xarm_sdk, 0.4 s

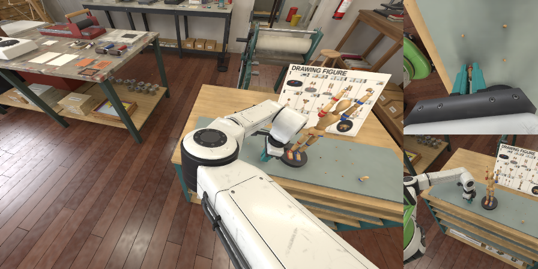R 812 -85 882, 0 0 -100, 96 -26 0, 12. Base. Camera 518 194 1421, 62 -1 -79, -1 -100 0
arm.set_servo_cartesian([811.6, -84.6, 881.6, -180.0, -0.1, 74.8])
arm.set_gripper_position(106)
base.move(0.0, 0.0, 0.0)

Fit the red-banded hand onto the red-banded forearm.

arm.set_servo_cartesian([818.4, -94.1, 964.2, -179.9, -0.1, 74.8])
arm.set_gripper_position(1)
base.move(-0.2, 0.0, 0.0)
